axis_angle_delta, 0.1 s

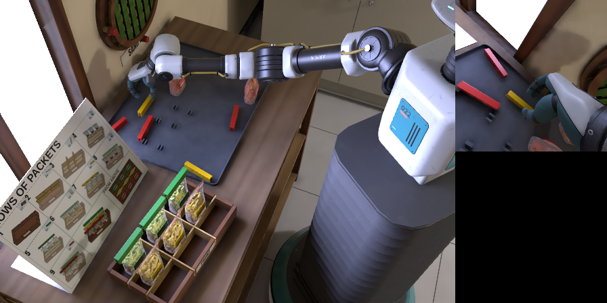R 468 -677 865, -5 5 -100, 74 -67 -7, 32, tips 15 23 124, 24 70 125, 6 70 125, -10 40 66, -22 39 60. Base. Camera 720 392 2044, -27 -51 -82, -89 46 0

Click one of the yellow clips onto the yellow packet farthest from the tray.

position: -0.1 0.0 0.0; gripper: 3.2; thumb: 0.0 0.0 0.0; index: -0.1 0.0 0.0; middle: -0.1 0.0 0.0; little: 0.0 0.0 0.0
base: 0.0 0.0 0.0
